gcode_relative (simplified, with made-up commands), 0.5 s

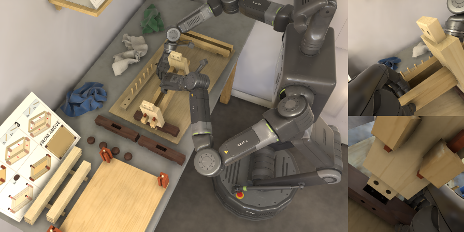R 550 -104 41, -7 -2 -100, 18 98 -3, 30, tips 15 24 124, 20 69 125, 4 69 125, -12 68 122, -28 67 109. L 496 46 165, 14 -24 -96, -96 22 -20, 15, tips 16 -31 124, 21 -61 126, 4 -61 125, -12 -62 121, -27 -57 108. Base. Camera 245 868 1223, 16 -53 -83, -97 -25 -3

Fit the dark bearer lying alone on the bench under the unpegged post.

T1 G91 G1 X0.2 Y-0.4 Z-1.9 A-1.7 B0.9 C-0.2 S15.1
T2 G91 G1 X-1.2 Y-7.5 Z-6.7 A2.5 B-0.5 C-0.1 S0.1
